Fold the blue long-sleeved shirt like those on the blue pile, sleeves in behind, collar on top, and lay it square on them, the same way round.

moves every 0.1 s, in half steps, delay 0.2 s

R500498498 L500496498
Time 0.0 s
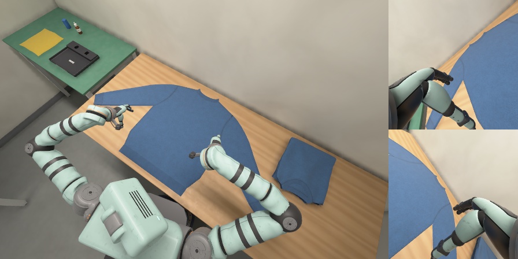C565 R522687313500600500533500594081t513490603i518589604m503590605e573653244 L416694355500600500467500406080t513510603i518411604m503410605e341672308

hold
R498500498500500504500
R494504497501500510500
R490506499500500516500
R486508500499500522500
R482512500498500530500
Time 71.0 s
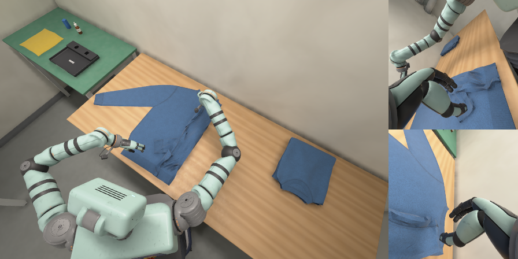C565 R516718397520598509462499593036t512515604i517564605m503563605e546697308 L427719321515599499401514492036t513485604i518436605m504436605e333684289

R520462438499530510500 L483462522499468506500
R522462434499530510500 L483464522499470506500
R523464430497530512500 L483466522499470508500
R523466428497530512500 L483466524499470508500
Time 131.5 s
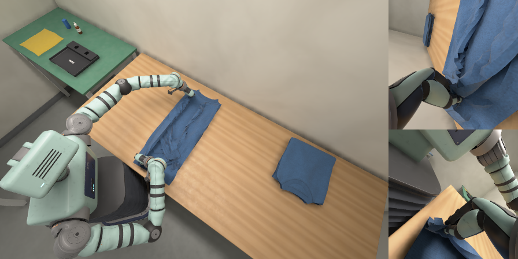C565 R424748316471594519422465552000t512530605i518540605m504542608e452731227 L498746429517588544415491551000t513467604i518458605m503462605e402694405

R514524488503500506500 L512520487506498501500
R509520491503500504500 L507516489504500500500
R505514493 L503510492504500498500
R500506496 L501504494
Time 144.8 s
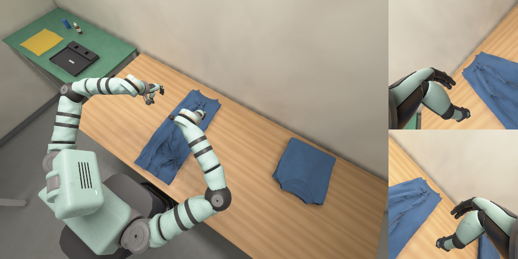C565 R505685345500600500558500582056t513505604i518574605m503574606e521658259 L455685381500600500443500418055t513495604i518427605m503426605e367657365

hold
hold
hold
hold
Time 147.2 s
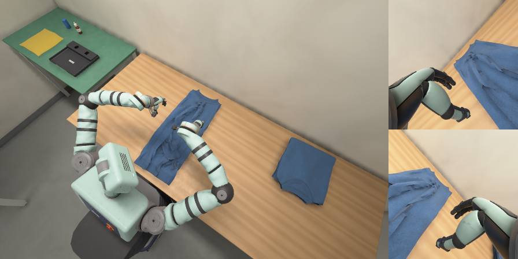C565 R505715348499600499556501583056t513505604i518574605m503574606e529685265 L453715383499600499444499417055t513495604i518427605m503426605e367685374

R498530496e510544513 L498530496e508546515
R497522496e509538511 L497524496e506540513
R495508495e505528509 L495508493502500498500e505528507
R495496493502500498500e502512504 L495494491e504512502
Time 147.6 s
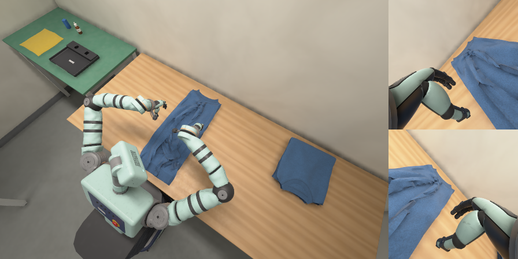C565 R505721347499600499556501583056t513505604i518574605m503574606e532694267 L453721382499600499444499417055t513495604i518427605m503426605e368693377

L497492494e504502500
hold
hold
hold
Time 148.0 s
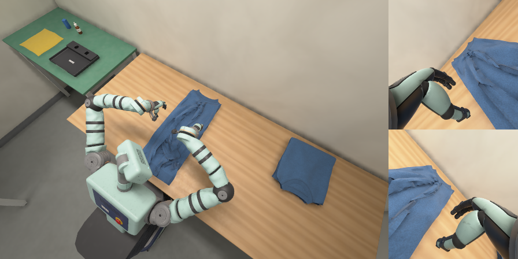C565 R504721347500600501556500583056t513505604i518574605m503574606e532696267 L453721381500600500444501417055t513495604i518427605m503426605e368696377

B501500500
R498498498 B509500500
B521501501
B530502501
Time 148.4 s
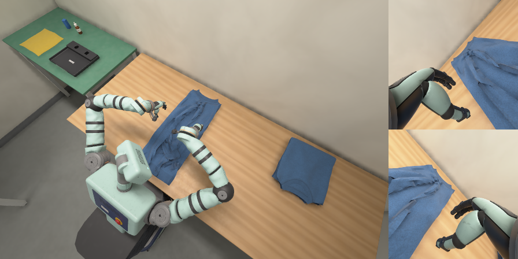C565 R504722347500600500556500583056t513505604i518574605m503574606e532697267 L453722382500600500444500417055t513495604i518427605m503426605e368696377

B532502501
B526501501
B513500500
hold
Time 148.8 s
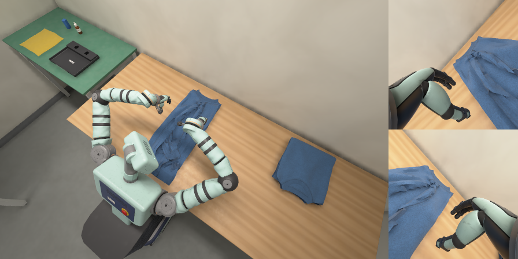C565 R511723359499600499556501583056t513505604i518574605m503574606e538697277 L459723394500600499445499417055t513495604i518427605m503426605e374696387

hold
hold
hold
hold
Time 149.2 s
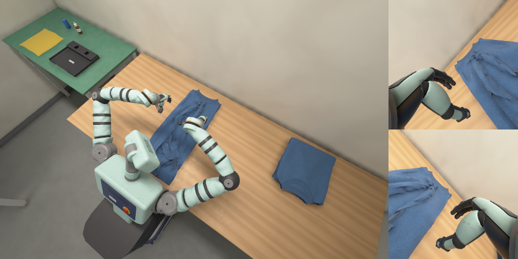C565 R511721358500600501556499583056t513505604i518574605m503574606e540696279 L459721393500600501444501417055t513495604i518427605m503426605e375695389

hold
hold
hold
hold
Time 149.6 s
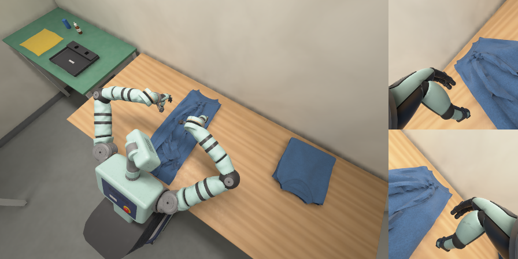C565 R512722360500600500556500583056t513505604i518574605m503574606e540696280 L460722394500600500444500417055t513495604i518427605m503426605e375696390

R507498511502502502500t500504500i500498500m500498500 L507498511500498498500t500496500i500503500m500502500
R513498524502504502500t500505500i500495500m500495500 L517498522498496496500t500495500m500501500
R520500537504506502500 L526500533497494496500t501483499i500511500m500505500
R526502548505510505500t500510500i500494500 L533502542497490494500t500498500i500503500
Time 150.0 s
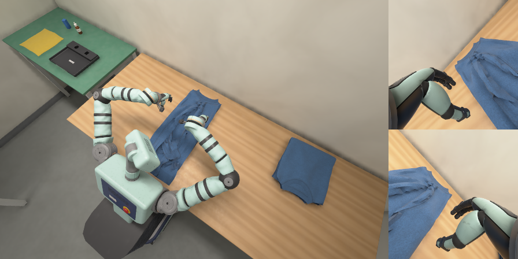C565 R512722361499600501557500582054t513506604i518573605m503573606e540697280 L461722396501600500445500416053t513493604i518428605m503427605e376696390

R532506554507512507500t500501500i500499500 L538506551497488492500t500490499i500507500m500505500
R533508560507512507500 L540508553497488492500t499506500i500497500m500501500
R535510561507512505500 L542510553497488490500
R533512558509512505500 L542512553497488490500
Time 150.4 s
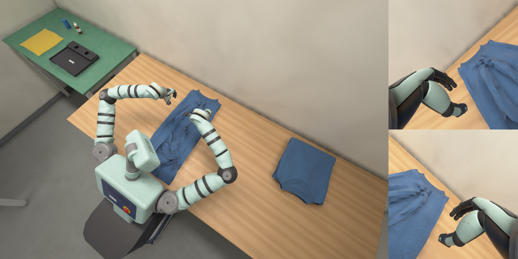C565 R519723373495600504563500578044t513512605i518568605m503569606e539699286 L469723406506600496452500412038t513484604i518435605m503432605e382699391

R533514558509512507500 L540516553497488490500
R533516556507512507500 L540518551499488490500
R532520554507512505500 L538518551499488490500
R530520554509512505500 L538518549497488490500
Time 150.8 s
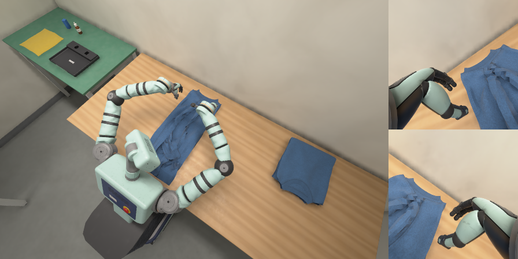C565 R526727386489599509569501572046t513510604i518569605m503569606e536704295 L479727418513599494460499408046t512490604i518432605m503431605e390703392

R530520554509512507500 L537522547497488490500
R530522552507512507500 L537524545497488490500
R528530550507512507500 L535528545497488490500
R526536550509512507500 L535534545497488492500
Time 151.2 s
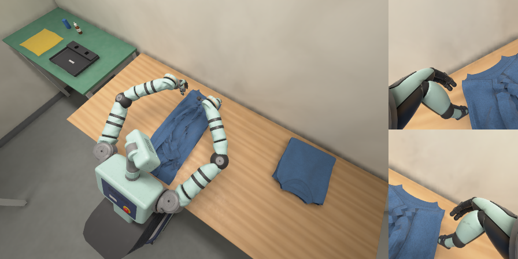C565 R533732399485598515575502566046t513510604i518569605m503569606e532708304 L488732429520598492468499405046t512490604i518432605m503431605e400708392

R526540548509512507500 L535540543497490492500
R527544546507512505500 L533544540495490489500
R523542541507510505500 L528542536497488490500
R518540534507508505500 L525538529499490492500
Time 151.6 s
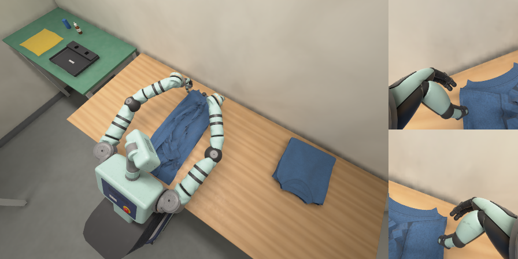C565 R539740411480596521581504559046t513510604i518569605m503569606e525714313 L496741440526596490476496403046t512490604i518432605m503431605e411714389

R513532524505508505500 L518530520499492494500
R508524513504506502500e409508553 L509524511498494496500e582510436
R502512502e427504539 L500512500e563504445
Le525506477
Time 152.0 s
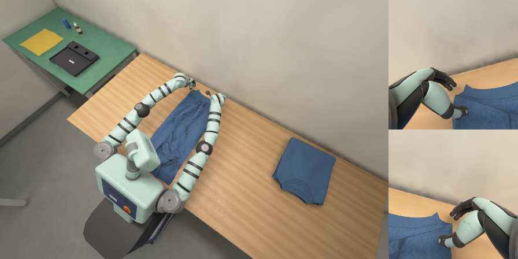C565 R543748418477594525584506555046t513510604i518569605m503569606e514718322 L501748446532594489482494402046t512490604i518432605m503431605e424718382

L495498491
hold
hold
hold
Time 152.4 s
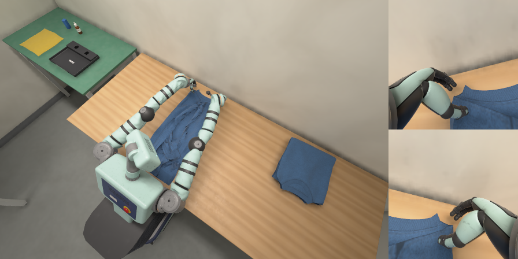C565 R544750420477594526584505554046t513510604i518569605m503569606e504718327 L503750447533594489483495402046t512490604i518432605m503431605e432718375

hold
R495500491t500497500i500503500m500503500e515508492 L493500493502500500500t500503500i500497500m500497500
R495504491502502498500e527516491 L495504495504498498500
R499508492502502496500e536516484 L497508496504498498500e477516525
R497512492503502494500e536516484 L495510493506498499500e456522543
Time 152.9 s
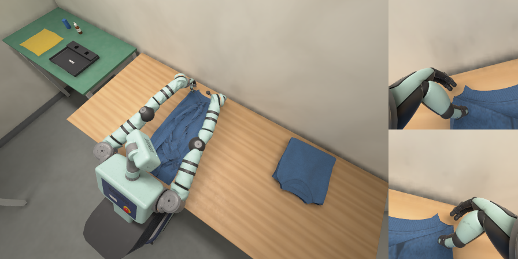C565 R544750420478594526584505554047t513510604i518569605m503569606e506718327 L503750447533594489483495402046t512490604i518431605m503431605e432718375

R495518493503502494500 L493516493506498499500
R497514494505502495500 L493516493506498497500
R497514492 L493516493
R497516492 L495516493
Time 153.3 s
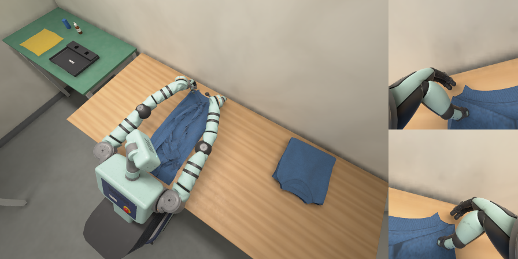C565 R544753420481594528585501552052t513507604i518571605m503572606e514721323 L503753448533594494484499401051t512493604i518429605m503428605e425721382

R495514493 L497514494
R497512494 L495514493
R497510494 L495510493
R497506494 L495504493
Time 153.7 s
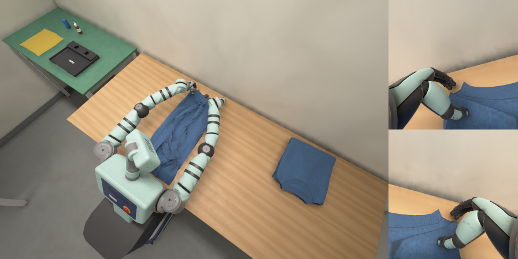C565 R544757420483594530586499552052t513507604i518571605m503572606e517723321 L503757448534594496485501401051t512493604i518429605m503428605e422724384

hold
L497502496
hold
Rt499500500m500499500 L497500496
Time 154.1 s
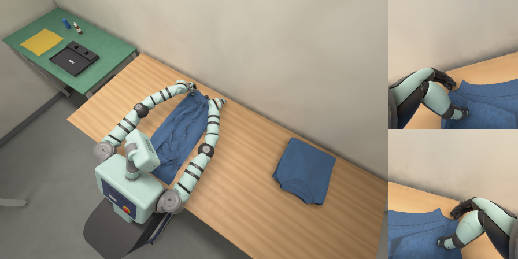C565 R545759420483594530586499552052t513507604i518571605m504572605e517724321 L503759448534594496485501401051t513492604i518429605m503428605e421725385

R497500494t499503500i500497500m500497500 Lt500496500i500503500m500503500
R495500493t499506500i500495500m500495500 L497500494t500494500i500505500m500505500
R493500493i500495500 L495500489i500505500
R491500491t499505500i500495500m500495500 L495500489t499495500i500505500m500505500
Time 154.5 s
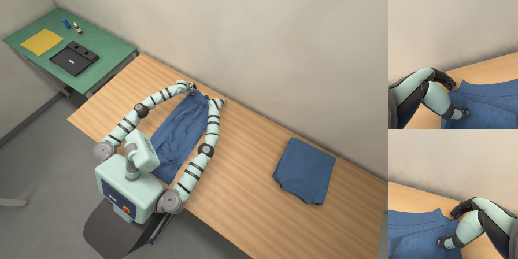C565 R545759420483594530586499552051t513508604i518571605m504572605e517724321 L503759448534594496485501401051t513492604i518429605m503429605e421725385

Rt500504500i500495500m500495500 L495500491t499495500i500505500m500505500
R493500493t499504500i500495500m500495500 L497500492i500505500
R491500493t499504500i500495500m499495500 L497500492t499496500i500505500m500504500
R491500493t499504500i500495500m499495500 L495500489t499496500i500505500m500504500
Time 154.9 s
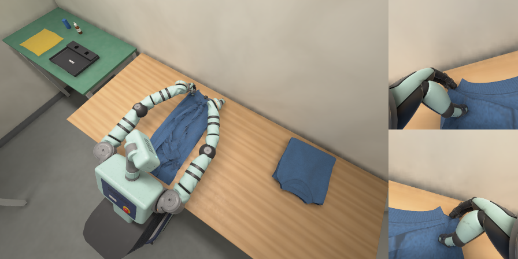C565 R544759420483594530586499552041t514513604i518565605m504567605e519724320 L502759447534594496485501401039t514487604i518436605m504434605e419725386

R493500493t499504500i500495500m500495500 L495500489i500505500m500504500
R493500493t499504500i500495500m500495500 L495500491t499497500i500505500m500504500
R491500493t499504500i500495500m500495500 L497500492t499497500i500505500m500504500
R491500493t499504500i500495500m500495500 L497500490t499497500i500505500m500504500
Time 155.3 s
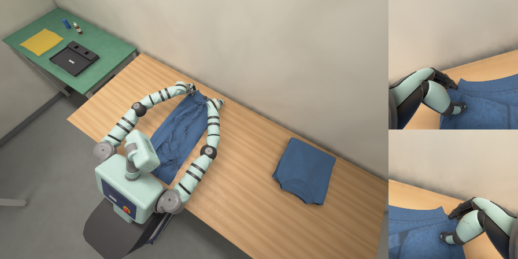C565 R542759419484594530586499552032t513517604i518559605m503563605e521724319 L502759445534594496485501401030t514483604i518441605m504438605e417725387

R493500493t499504500i500495500m500495500 L497500490i500505500m500504500
R493500493t499503500i500495500m500495500 L495500491t499498500i500505500m500504500
R493500493t499503500i500495500m500495500 L495500491t499498501i500505500m500504501
R493500493t500503500i500495500m500495500 L497500492t499498501i500505500m500504501
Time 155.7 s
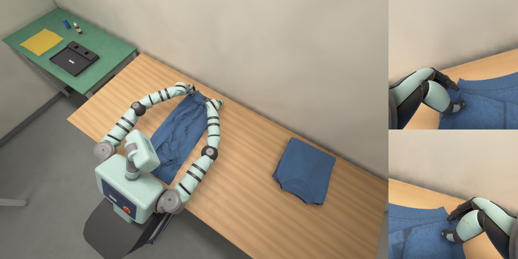C565 R541759418483594530586499552020t513523604i518553605m504557605e522724317 L502759444534594496485501401019t514478604i518447605m504443605e416725388

R493500493t500504500i500494500m500495500 L497500490t499498501i500505500m500504500
R493500493t500504500i500494500m500494500 L497502490t499496500i500506500m500506500
R493502493t500504500i500494499m500494499 L497502492t499495500i500506500m500506500
Rt500504500i500493498m500494499 Lt499495500i500506499
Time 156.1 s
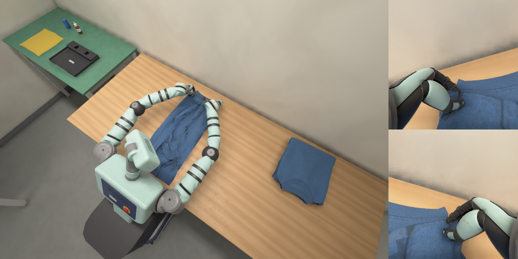C565 R540759417483594530586499552011t513526604i518547606m504553606e523724317 L502759443534594496485502401011t513474604i518453606m504447606e415724389

Rt500505500m500494500 L497502496t499495500i500506498m500506500
R498500498t500505500 Lt500494499m500506499
Rt500506500m500495500 Lt500493500m500506500
Rt500507499m500494499 Lt500498499m500507499
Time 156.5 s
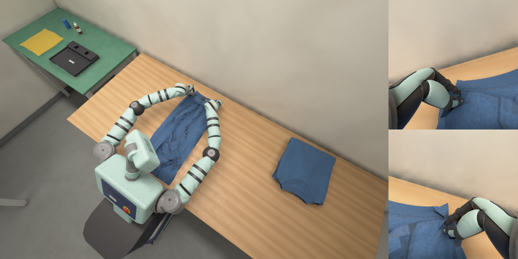C565 R539759417483594530586499552002t513529605i518540605m504547605e524724316 L502759442534594496485502401003t513471605i518458605m504452606e414724389

Rt499508499m500494499
Rt499506499m500493499 Lm500508499
Rt501517494i498493497m500494497 Lt501481494i499508497m500506497
Rt503531485i497484492m501489494 Lt503467486i498516492m500509494
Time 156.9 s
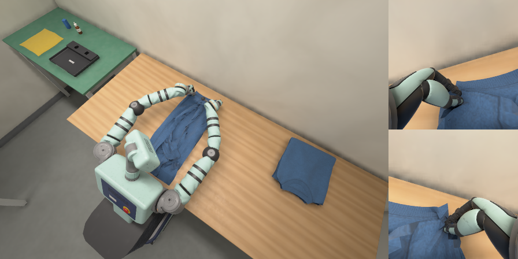C565 R539759417483594530586499552000t513532606i519540605m504544606e524724316 L501759442534594496485502401001t513471605i518459605m504456606e414724389

Rt506541474i497478486m501485490 Lt506459476i497523486m501512491
Rt506539475i497478486 Lt506462477m501514491
hold
Lt507464478
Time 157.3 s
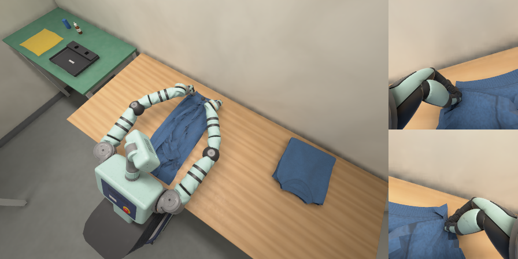C565 R539759417483594530586499552000t514534605i518539604m506544607e524724316 L502759441534594496485502401000t511465604i517462604m502457606e414724389

hold
Ri497480487
R500500496 L498500500
R498496496500500498500 L498496500502500500500
R498488496500500496500 L498490498
R498480496500500496500 L498480496504500502500
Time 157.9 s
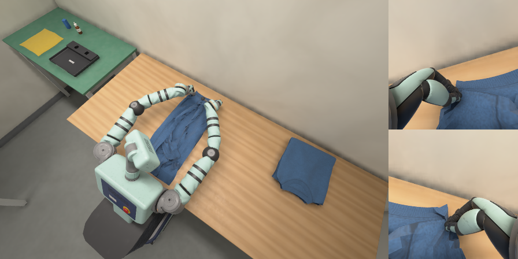C565 R539759417483594530586499552000t512535605i518537604m503544606e524724316 L501759442534594496485501401000t512464604i517463604m503455606e414724389

R497472494500500496500t505533481i497483490m501486492 L497472494506500503500t506470483i498516491m501514493
R495470493500500496500t504526487i498488493m501488494 L493470493506502501500t504477489i498511494m501512494
R493470493501498494500t503519492i499492496m501490495 L493470493506502501500t504484493i499508496m501510495
R493472491501496492500 L495472491506502503500t504483493m501511495e505484495
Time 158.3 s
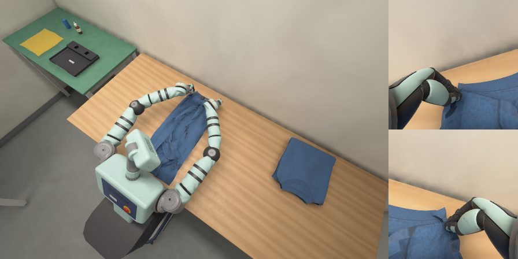C565 R539755417486594530586496552000t511536604i518537604m503545606e524722315 L502756442533594499485504401000t511463604i517463604m503454607e414723389

R495472489501498492500 L493472489506504503500
R494472487501498494500e500488498 L491470489506504503500i499511495
R492474487499496494500e498484498 L489474489506502503500
R494476487499496494500 L491476489506502503500
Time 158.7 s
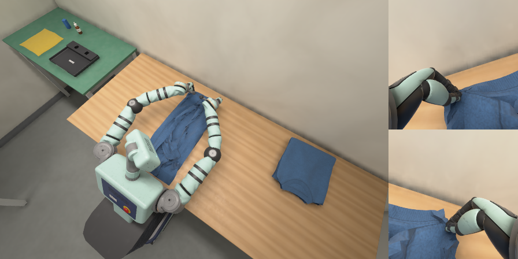C565 R539750416490595531584491553000t511534605i515540605m504545607e525719314 L501750441532595502483508402000t511464604i517460605m503454607e412718389

R493478489501498494500 L491478491506502501500
R495484489500498496500 L493484491504502500500
R495490491 L495490493
R497494496
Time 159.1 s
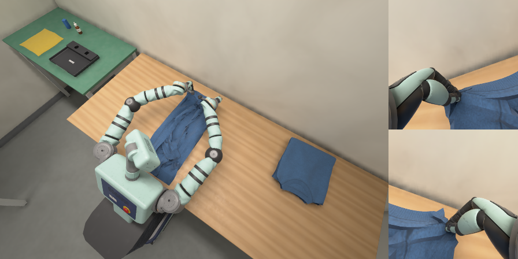C565 R538745414494595530583488555000t511534605i515540605m504545607e526715312 L499745439530595506481512403000t511464604i516461605m503454607e410716390

hold
hold
hold
hold
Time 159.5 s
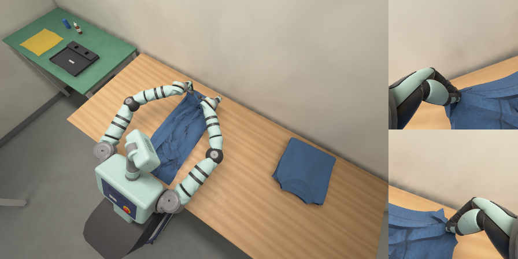C565 R537744413495595530582487555000t511534605i515540605m504545607e527715311 L499744438530595507480513403000t510464604i516461604m503454607e409715390

hold
L496498498
R496498498
L496498498
R498496498
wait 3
R497488494500500498500 L497488494502502500500
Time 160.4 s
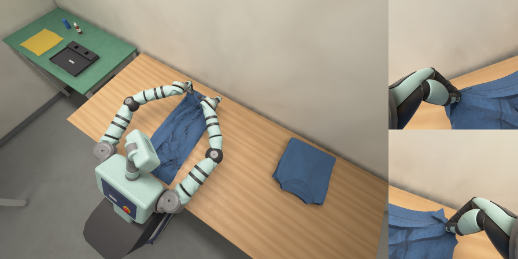C565 R537744413495595530582487556000t511534605i515540605m504545607e527715312 L498744438530595507480513403000t510464604i516461604m503454607e409715390

R495478489500498496500 L493476491504502502500
R492464487501496494500 L489464489506502503500
R488456482501496492500 L490456485508504503500
R486452480501496492500 L486452480508506503500
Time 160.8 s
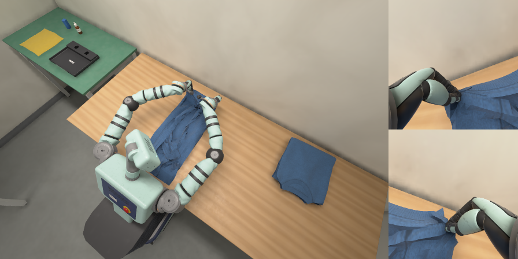C565 R537741412496595530581485556000t511534605i515540605m504545607e527713311 L498741438529595508479515403000t510464604i516461604m503454607e408714390

R487448478499496492500 L485450478508504503500
R485448476499496492500 L485448476508504503500
R483448474501496490500 L483448476508506503500
R483452474501496490500 L483448474510506503500
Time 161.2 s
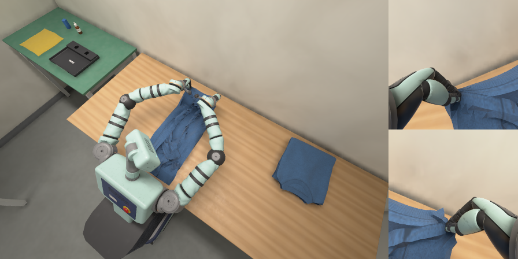C565 R534730408502595530578480559000t511534605i515540605m504545607e528709308 L495731434527595513476520405000t510464604i516461604m503454607e405710390

R483452472499494490500 L481452474510504503500
R479454471499494490500 L481454472508504503500
R480452469501496490500 L480454469510506503500
R478454467503494490500 L478454467510506501500
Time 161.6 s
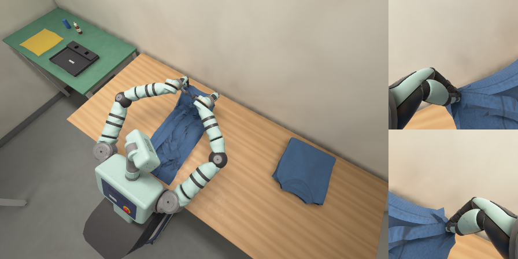C565 R531722403507595531575474561000t511534605i515540605m504544607e530704304 L492722429526595518472526408000t510464604i516461604m503454607e401705390

R478454465503494490500e505478478 L476454465510506501500t505479491i500512494m501512494e481474494
R476458463501494490500t504523490i501488494 L476456463510506501500t505476488i499514492m501513493e480478496
R474458463501494490500t504526488i501485493m500489494 L474458463510504503500t506472485i499516491m501514492e484484496
R474462463501496490500t503522490i500488494 L474462463510504503500t507470483i498517490m503515492e482484496
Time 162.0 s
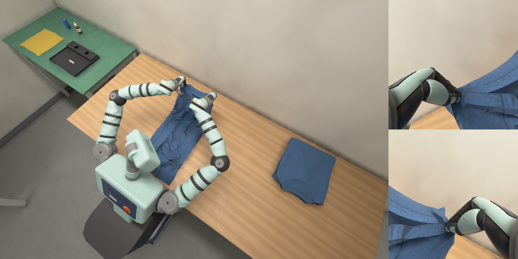C565 R526711396514593534569466564000t512534605i515540605m504544607e531698299 L487711422526593525467533412000t510464604i517462604m502455607e396699389

R475466461501496492500t503521491i498490495m501490495 L474466463510506501500t507468481i497517490m503516491
R475466461501494492500t504522491i498489495m503489495 L475466461508506501500t507465477i497519487m500519489
R473468458501494492500t505525489i497488494 L473468458508506503500t508466478i497519488
R471468456501494492500t505528486i497485492m504487493 L471468456508506503500
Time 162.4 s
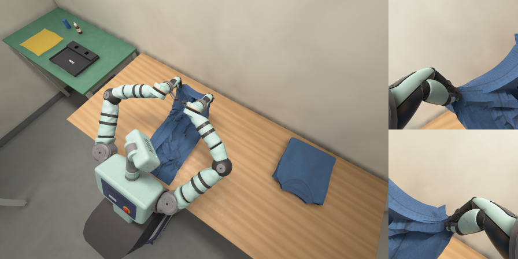C565 R521703387519591536564461566000t511536604i519537604m501544607e532693293 L481703414526591532463540416000t510461603i517465603m501454607e390695388

R471470456501496492500t506532483i497483490m504485492 L471470454508506501500m502519489
R471472456503496492500t507535480i497481488m504484491 L471472456508504501500
R469476454503494492500t508537477i497479486m504482490 L469476456508504501500
R469480454501494492500 L469480454508504501500
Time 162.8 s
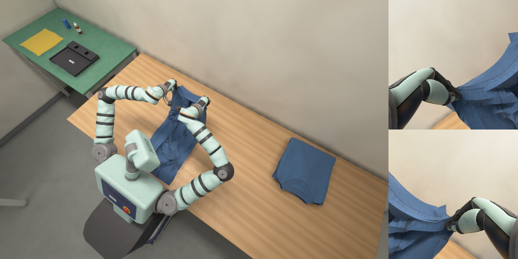C565 R516698380523590538559456568000t510538604i517536603m500544607e533690287 L476698406527589536460544420000t510460603i517466603m503454608e385691387

R469484454501496492500 L470482452506506501500
R469486454501496494500 L469484454506504501500
R469486454500496496500m502480488 L469488454506504501500
R470488452502496496500 L470490452504504500500
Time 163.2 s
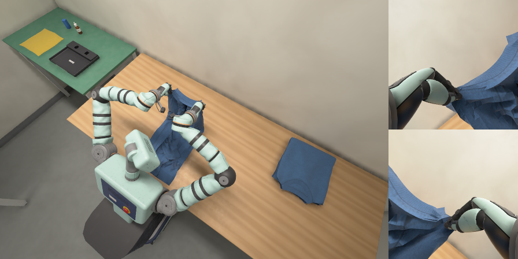C565 R509694369527587542553450569000t511540604i517536603m503546608e533687281 L469694395528587541456549425000t510460603i517466602m502454608e379688385

R470490452502496496500 L468490452504504500500
R471492456500496496500 L471490456504504500500
R473494460500498496500 L475494461504502500500
R478496469500498496500e500502498 L480496467504502500500
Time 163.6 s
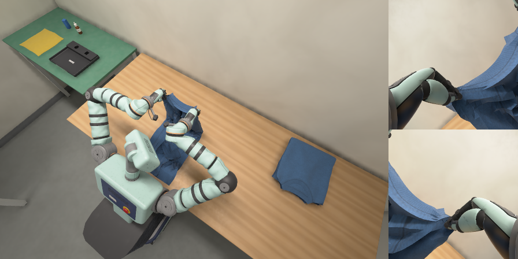C565 R503692358529585544549447569000t511540604i517536603m503546608e533684275 L462692385530585544454553428000t510460603i517466602m502454608e374684383

R485496478e503508504 L485496478t507470482i498515490m502518490
R491496489t507533480i497481488m502481489e503506504 L491496489t507471482
R497496494500500500500t505526486i498486492m502484491 Lt506477488i498510494m502515492
Rt504519492i498490495m502486493 Lt504485493i499506497m501513494
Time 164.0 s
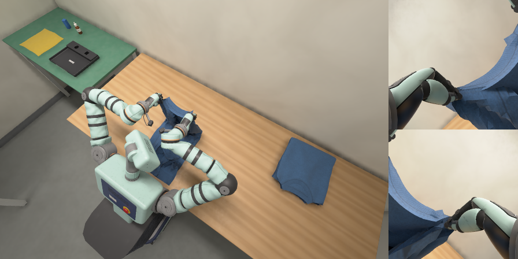C565 R499691353530584545547446570000t511540604i518536603m503546608e533683273 L459692380530584545453554430000t510460603i517466602m503453608e371682381

Rt504517493i498491496m502487494
Rm501487493
Lt505485494
R498496500
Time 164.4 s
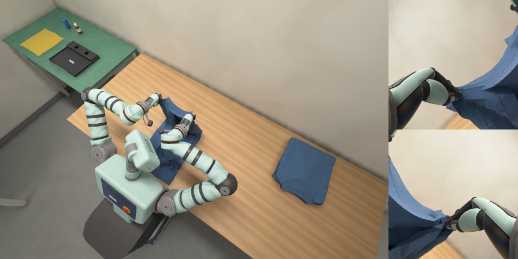C565 R499691352530584545547446570000t512539604i519538604m505547609e533683273 L459691379530584545453554430000t510460603i517464603m501454608e371682381

hold
Lt505484494
hold
hold
Lt505484493
